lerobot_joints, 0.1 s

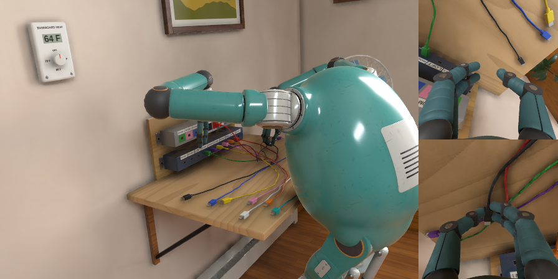R joints 101 69 -91 103 87 -65 -33, 523 -226 40, 13 2 -99, -2 100 2, 8, tips 0 -14 145, 12 10 146, -12 13 146. L joints 96 78 -61 122 94 -95 22, 438 238 173, 10 7 -99, -71 70 -3, 29, tips 0 24 145, 12 -22 146, -12 -22 147. Torso joints 432. Base. Camera -639 984 553, 78 -57 -27, -61 -79 -9
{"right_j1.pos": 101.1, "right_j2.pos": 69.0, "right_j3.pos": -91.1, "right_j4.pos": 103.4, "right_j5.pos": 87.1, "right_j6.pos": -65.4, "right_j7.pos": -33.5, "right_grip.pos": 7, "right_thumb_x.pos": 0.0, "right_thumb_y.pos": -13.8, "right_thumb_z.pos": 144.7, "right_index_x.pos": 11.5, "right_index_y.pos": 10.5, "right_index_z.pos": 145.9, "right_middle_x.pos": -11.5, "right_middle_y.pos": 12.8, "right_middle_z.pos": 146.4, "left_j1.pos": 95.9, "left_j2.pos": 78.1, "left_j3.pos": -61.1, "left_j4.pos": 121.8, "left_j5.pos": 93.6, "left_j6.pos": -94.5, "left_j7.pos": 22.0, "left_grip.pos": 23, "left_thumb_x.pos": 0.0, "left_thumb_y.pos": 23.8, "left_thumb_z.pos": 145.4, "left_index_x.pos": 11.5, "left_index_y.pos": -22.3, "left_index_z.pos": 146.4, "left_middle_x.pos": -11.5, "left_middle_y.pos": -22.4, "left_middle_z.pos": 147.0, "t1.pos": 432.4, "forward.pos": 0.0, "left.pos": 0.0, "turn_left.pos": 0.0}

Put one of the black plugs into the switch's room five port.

{"right_j1.pos": 101.4, "right_j2.pos": 65.6, "right_j3.pos": -89.8, "right_j4.pos": 97.7, "right_j5.pos": 89.6, "right_j6.pos": -66.1, "right_j7.pos": -45.9, "right_grip.pos": 0, "right_thumb_x.pos": 0.0, "right_thumb_y.pos": 0.5, "right_thumb_z.pos": 138.2, "right_index_x.pos": 11.5, "right_index_y.pos": -0.3, "right_index_z.pos": 141.1, "right_middle_x.pos": -11.5, "right_middle_y.pos": 0.2, "right_middle_z.pos": 141.7, "left_j1.pos": 96.0, "left_j2.pos": 77.9, "left_j3.pos": -61.2, "left_j4.pos": 121.6, "left_j5.pos": 93.8, "left_j6.pos": -94.8, "left_j7.pos": 22.2, "left_grip.pos": 23, "left_thumb_x.pos": 0.0, "left_thumb_y.pos": 24.3, "left_thumb_z.pos": 145.6, "left_index_x.pos": 11.5, "left_index_y.pos": -23.3, "left_index_z.pos": 146.5, "left_middle_x.pos": -11.5, "left_middle_y.pos": -22.8, "left_middle_z.pos": 147.1, "t1.pos": 432.4, "forward.pos": 0.0, "left.pos": 0.0, "turn_left.pos": 0.0}
